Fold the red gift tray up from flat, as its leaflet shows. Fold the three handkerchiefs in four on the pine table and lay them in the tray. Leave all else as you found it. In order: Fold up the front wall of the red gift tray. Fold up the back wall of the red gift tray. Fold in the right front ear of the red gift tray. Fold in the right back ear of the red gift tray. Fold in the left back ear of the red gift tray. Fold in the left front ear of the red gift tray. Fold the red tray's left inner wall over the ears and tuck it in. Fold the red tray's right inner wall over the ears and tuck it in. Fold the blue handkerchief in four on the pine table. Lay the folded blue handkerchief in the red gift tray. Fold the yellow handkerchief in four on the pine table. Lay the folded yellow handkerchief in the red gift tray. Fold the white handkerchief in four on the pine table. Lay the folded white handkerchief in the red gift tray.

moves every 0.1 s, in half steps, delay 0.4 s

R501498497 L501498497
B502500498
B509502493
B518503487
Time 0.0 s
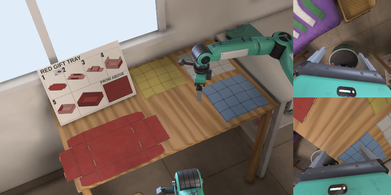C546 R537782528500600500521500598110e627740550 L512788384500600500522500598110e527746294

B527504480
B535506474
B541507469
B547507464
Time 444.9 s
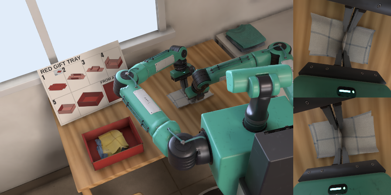C546 R530815545486595529590500543004e628755551 L522815562514595470410500456004e455744509

hold
R502506499
hold
hold
R502504499
hold
hold
hold
R501506497
hold
hold
R502504499
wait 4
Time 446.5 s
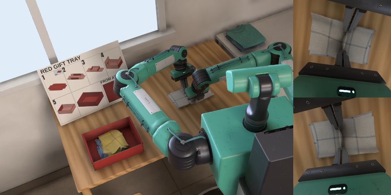C546 R530815545486595529590500543004e628755551 L522815562514594470410500456002e456744509

R501506497
hold
hold
hold
R502504499
hold
hold
hold
R501506497
hold
hold
hold
R502504499
hold
hold
hold
R501506497
hold
hold
hold
R502504499
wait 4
R504506499
hold
hold
hold
R502498499 L502498499
R502492499 L502492499502502499500
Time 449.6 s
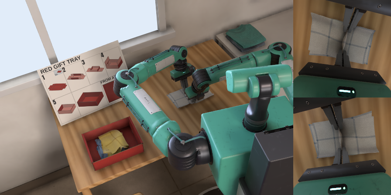C546 R530815545486595529590500543004e628755551 L522815562514594470410500456002e456744509

R501488497 L502488499
R501488496 L501488497
R501492497 L501492497
R501494497500500500495 L501494497
R502490499 L501490497
R501484497 L501482497
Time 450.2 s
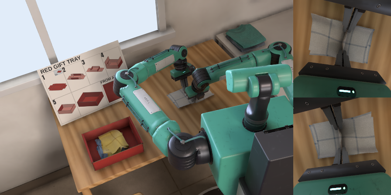C546 R530814546486595529590500543003e628754551 L522814562514595471410500457002e455744509

R499474498 L499474498
R499466498 L499468498
R499458498 L499458498e504480501
R497450497500502500500 L499450496500502500500e504474499
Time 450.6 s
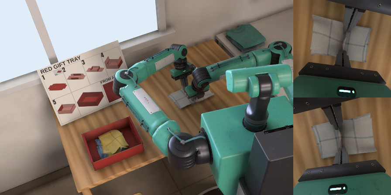C546 R530812545486595529590500543002e628754551 L523812562514595471410500457002e455743509

R494448494 L496446495e501478497
R491450492 L493450492e496480493
R487452492500502500500 L486452490500502500500e493480492
R481452487 L483454487e490480489
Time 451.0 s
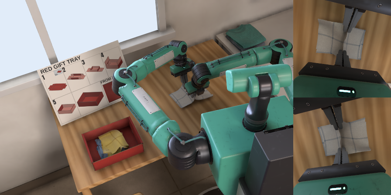C546 R530805545486595529590500543002e628750551 L522806562514595471410500457002e455740508

R477454482 L480454483
R476458483502502499500 L477458482
R478464484 L480462483500502500500
R483470487 L483470487
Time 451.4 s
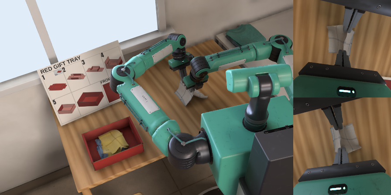C546 R528794544487595529591500542002e625744550 L520795560514595471409501458002e453734506

R489478491 L488478489
R492484494 L493484492
R496490495 L496490495
hold
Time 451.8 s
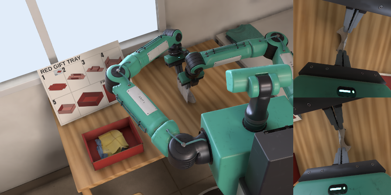C546 R523785541487595530591499541002e619739549 L515786557514595471409501459002e449730501

L502498499
hold
hold
hold
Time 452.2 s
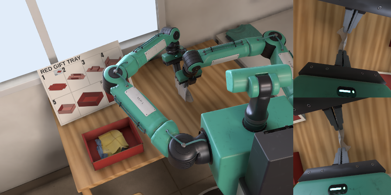C546 R520782539487595530591499541002e616737548 L513782555514595471409501460002e447729500

hold
hold
hold
hold
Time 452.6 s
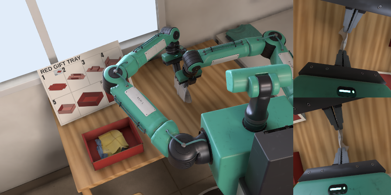C546 R520782539487595530591499541002e616737548 L513782555514595471409501460002e447729500

hold
hold
hold
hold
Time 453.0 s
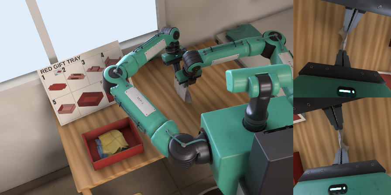C546 R520782539487595530591499541002e616737548 L513782555514595471409501460002e447729500

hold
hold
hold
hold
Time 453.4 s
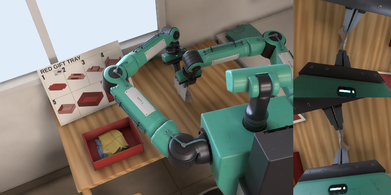C546 R520782539487595530591499541002e616737548 L513782555514595471409501460002e447729500

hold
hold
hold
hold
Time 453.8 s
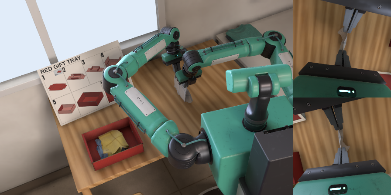C546 R520782539487595530591499541002e616737548 L513782555514595471409501460002e447729500

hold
R502500499497502505500 L503500497497502505500
R502502499495502510500e518512505 L504500499495502510500
R504504501494500513500 L504502501494500513500
R506502500493500517500 L506502498493500517500
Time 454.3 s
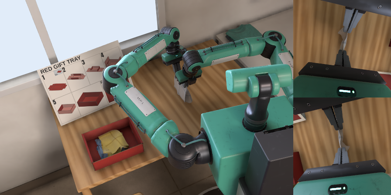C546 R520782539487595530591499541002e616737548 L513782555514595471409501460002e447729500

R506504498492500521500 L506504498492500521500e539486523
R506506500491500524500 L508506499491500524500
R509508503489500525500 L509508501489500525500
R511512503489500525500 L511510503489500525500
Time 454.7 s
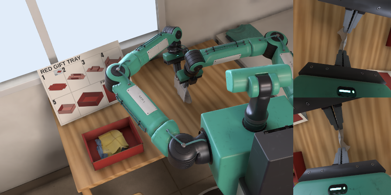C546 R520783539482595527591506540002e619739549 L513783556508594468408494460002e450728502

R518518505489500525500 L518516505491500524500e565488532
R523522507490500522500 L523524507492500521500e571482530
R526526508493500517500 L526524508493500519500e566498529
R526528508494500514500 L526528508494500514500e558516530
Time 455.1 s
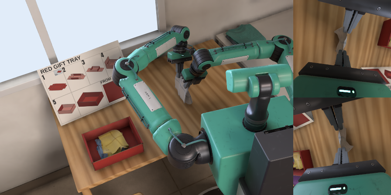C546 R522784540466592520589524539002e629747551 L515785556492592461411476461002e459726507

R526528508495500512500 L526530508495500510500
R526528510497500509500 L526528508497500509500
R526530510496500508500 L526528508498500507500
R526530510496500506500e542520488 L528528510497500505500
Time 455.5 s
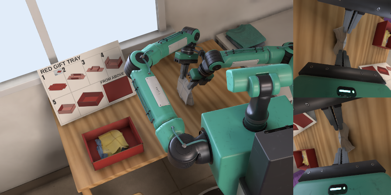C546 R526789542452587514584541537002e642758550 L519789558478586454417459463002e472723513

R526528510497500505500e540522487 L526528510497500505500
R528528508497500505500e539526485 L526528508498502507500
R528528510497500505500 L526528508500502506500
R529528512499502504500 L528528510499500504500
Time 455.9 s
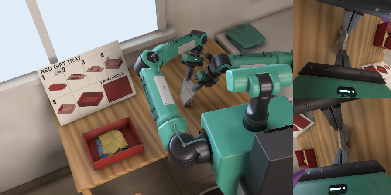C546 R532796544445583511580548535002e653765548 L525796560472583452420452465002e482728518

R526528510500500506500 L528528510497500505500
R526526508498500507500 L528526510497500505500
R524522509497500505500 L524524509499500504500
R519518507497500505500 L518518505499500504500e542520507
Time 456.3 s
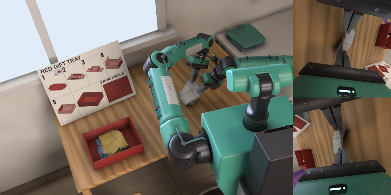C546 R538803547442581509578552534002e662770545 L531803563468581450422448466002e491733522

R514514504 L513512502499500504500
R509508503 L509508501
R504502501
R499500498 L499500498
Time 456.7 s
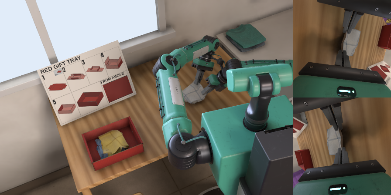C546 R544809550438578508576556533002e670774541 L537809566465578449424444467002e500740524

hold
L499498498
hold
hold
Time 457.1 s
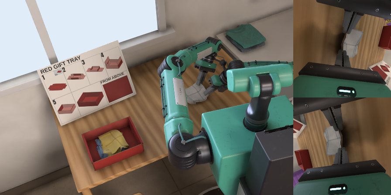C546 R547811551437578508575557533002e673776539 L539811567463577448425443467002e505742525

R497498499 L497498497
R495498497 L495500497
hold
L497498497
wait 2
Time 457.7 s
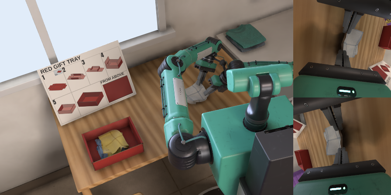C546 R546811551437578508575557533002e673776539 L539811567463577448425443467002e505742525

R495490497 L496490495
R492480496502500499500 L492480494
R487470492 L487468492501500497500
R482462489503500497500 L482460491503500495500
R479452488503500495500e469466521 L479452488503500495500e468466491
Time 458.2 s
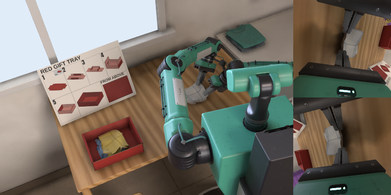C546 R546811551437578508575557533002e672776539 L539811567463577448425443467002e504742525

R477444488502502493500 L479444486502500493500e469458489
R479440488502504493500 L481438487502502493500e475454487
R481438487502504493500 L484438488502506493500e484446484
R483436487502506493500 L487438487503508495500e486450483
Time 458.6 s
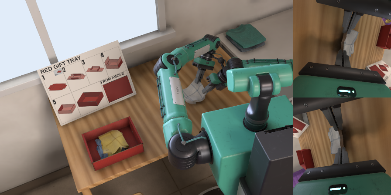C546 R544806550438578508575557533002e669773541 L537807566464578449424444467002e499737524

R484436484504508494500 L489436487503508495500e484460484
R484438484503512495500 L494436487501510496500e489464485
R487436485501514496500 L496436489501514496500e503456484
R489434487501516497500 L501434489501516497500e515446481
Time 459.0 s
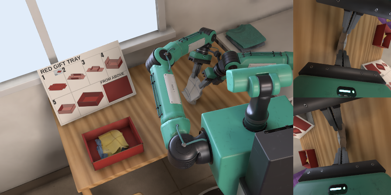C546 R539793547443581511579552532002e662764546 L533793563468581451420449468002e493726520

R493438485502518499500 L503436489500518500500e515456482
R494444487500518500500 L505444490500518500500e511470488
R495454491500516500500 L503454491500516500500e508480491
R496466493500512500500 L502466493500512500500e513482494
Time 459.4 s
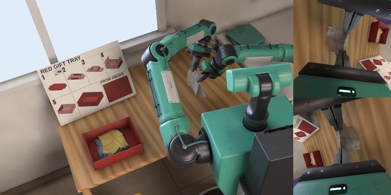C546 R536779544447583517584548526002e655753548 L531779561467583455416452474002e490715516

R496476495500508500500 L503476495500508500500e515484493
R499486496 L503486495e510492497
Le504500501
hold
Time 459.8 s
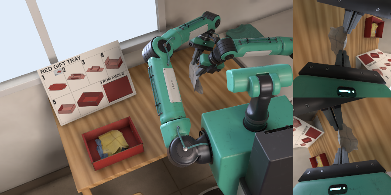C546 R535767542450583525587547515002e650744549 L532767559462583460413453485002e492706512

hold
L499498498
B500501507
B499502519
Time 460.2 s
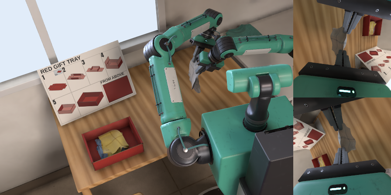C546 R535764541451583526587548512002e648742549 L532764559460583462413453488002e494703511

R495498497 B498504532
B497506544
B496507554
B495508563
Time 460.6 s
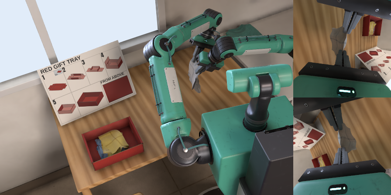C546 R534764541451583526587548513002e647742549 L531764558460583461413453487002e493703510

B495509569
B495510574
B495510574
B495509573
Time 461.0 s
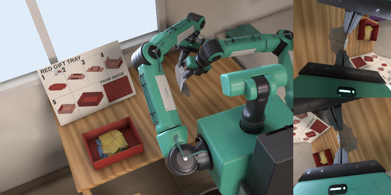C546 R516764533448583519585548524002e628742556 L512764550466583457415453476002e480703497

B495508569
B496508561
B497507552
B497506542
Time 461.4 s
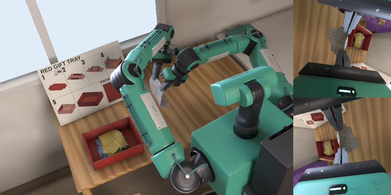C546 R490764515445583507578547542002e594742561 L482764530476583450422453458002e462703471

B498504529
B499502515
hold
hold
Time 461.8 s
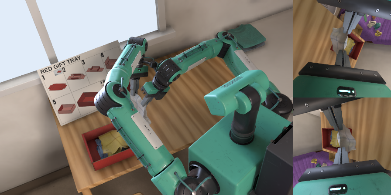C546 R471764494445583497568547556002e564742560 L460764508486583447432453444002e452703447

hold
hold
hold
hold
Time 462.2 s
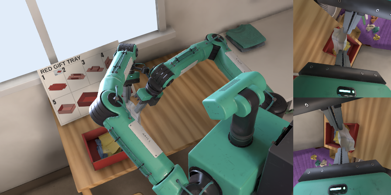C546 R466764487445583494565547559002e555742558 L454764500489583446435453440002e450703439

hold
hold
hold
hold
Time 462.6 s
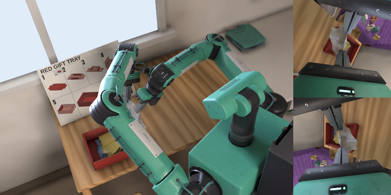C546 R466764488445583494565548559002e555742558 L454764501489583446435453440002e450703439

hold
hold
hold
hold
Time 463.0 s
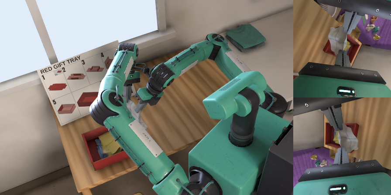C546 R466764488445583494565548559002e555742558 L454764501489583446435453441002e450703439

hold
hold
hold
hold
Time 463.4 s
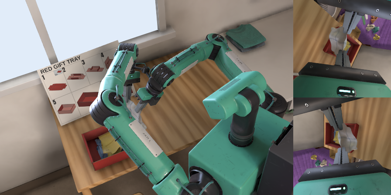C546 R466764488445583494565548559002e555742558 L454764501489583446435453441002e450703439

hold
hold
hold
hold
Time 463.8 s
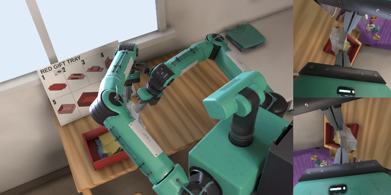C546 R466764488445583494565548559002e555742558 L454764501489583446435453441002e450703439

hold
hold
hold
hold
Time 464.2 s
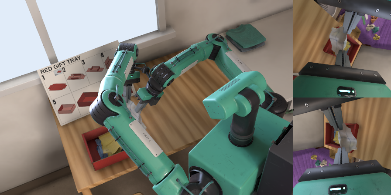C546 R466764488445583494565548559002e555742558 L454764501489583446435453441002e450703439

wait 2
Le508496506
Le523480507
Le536470507
Le538470509
Le538474509
R494498494500502500500 L494498496502502499500
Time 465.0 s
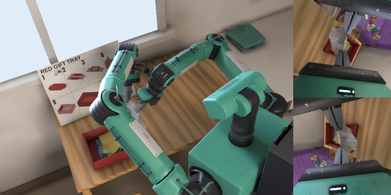C546 R466764488445583494565548559002e555742558 L454764501489583446435453441002e450703439

R486498490502504499500 L487498492502506499500
R474500485502506499500 L475498487500506500500
R467500481500506500500 L470498484498506501500
R461500477500508500500 L462500481499508503500
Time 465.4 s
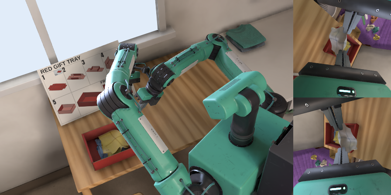C546 R466764488445583494565548559002e555742558 L455764501489583446435453441002e458695440

R453500473501510502500 L457500476501510502500
R448500470499510503500 L454498475501510502500
R448500470499510503500 L454498475499510503500e482500483
R449500472499510503500 L454500475498510501500e484498482
